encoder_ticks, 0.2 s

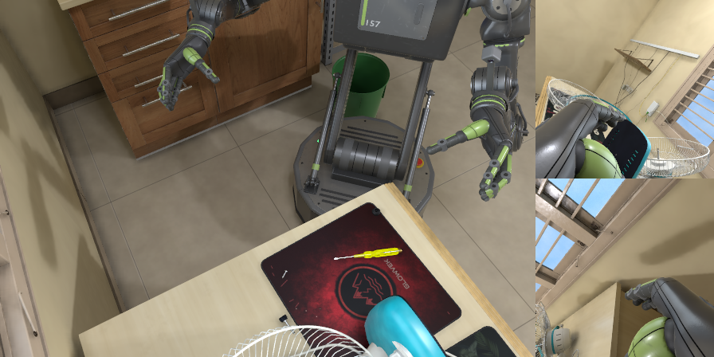R joints -30 42 48 137 55 -48 103, 405 -392 216, 78 61 -14, 57 -79 -22, 96, tips 15 -12 123, 21 106 124, 4 106 125, -13 107 122, -28 104 102. L joints 26 18 -11 137 -1 -71 95, 518 169 296, 78 -60 -17, -62 -75 -22, 96, tips 15 12 123, 21 -106 124, 4 -106 125, -13 -107 122, -28 -104 102. Torso joints 297. Camera 1059 27 996, -51 -20 -84, -30 95 -4
1710,2523,2598,3611,2676,1501,3223,96,15,-12,123,21,106,124,4,106,125,-13,107,122,-28,104,102,2340,2252,1923,3608,2038,1240,3128,96,15,12,123,21,-106,124,4,-106,125,-13,-107,122,-28,-104,102,297

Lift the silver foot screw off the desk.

1710,2523,2598,3611,2677,1501,3223,96,15,-12,123,21,106,124,4,106,125,-13,107,122,-28,104,102,2339,2252,1923,3608,2037,1241,3128,96,15,12,123,21,-106,124,4,-104,125,-13,-107,122,-28,-104,102,297
